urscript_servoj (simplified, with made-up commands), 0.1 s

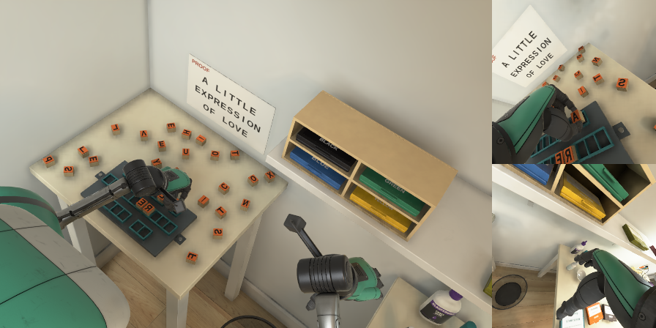R joints 82 30 -64 102 -132 95 -120, 544 -54 273, 0 0 -100, 100 0 0, 96, tips 15 -12 123, 21 106 124, 4 106 125, -13 107 122, -28 104 102. L joints -10 26 15 125 14 -79 26, 412 377 50, 0 0 -100, -92 -40 0, 9, tips 15 -29 124, 15 -63 125, 7 -45 63, -10 -43 56, -22 -41 51. Torso joints 281. Base. Camera 132 -235 1060, 39 50 -77, 87 -47 13
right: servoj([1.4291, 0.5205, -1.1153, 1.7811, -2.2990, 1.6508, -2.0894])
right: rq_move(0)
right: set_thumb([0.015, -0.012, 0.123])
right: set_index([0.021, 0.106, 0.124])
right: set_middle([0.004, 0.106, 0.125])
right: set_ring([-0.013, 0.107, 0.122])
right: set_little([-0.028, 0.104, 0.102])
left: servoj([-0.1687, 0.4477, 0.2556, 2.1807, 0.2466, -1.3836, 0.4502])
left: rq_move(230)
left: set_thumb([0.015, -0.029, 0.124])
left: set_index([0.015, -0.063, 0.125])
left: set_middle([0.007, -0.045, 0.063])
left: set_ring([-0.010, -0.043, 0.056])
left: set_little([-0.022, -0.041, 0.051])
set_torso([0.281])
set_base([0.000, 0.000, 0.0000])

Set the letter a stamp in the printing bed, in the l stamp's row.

left: servoj([-0.1680, 0.4432, 0.2511, 2.1756, 0.2359, -1.3807, 0.4575])
left: rq_move(255)
left: set_thumb([0.016, -0.043, 0.120])
left: set_index([0.017, -0.050, 0.121])
left: set_middle([0.007, -0.045, 0.064])
left: set_ring([-0.010, -0.042, 0.056])
left: set_little([-0.021, -0.041, 0.051])
set_base([0.000, 0.000, -0.0003])
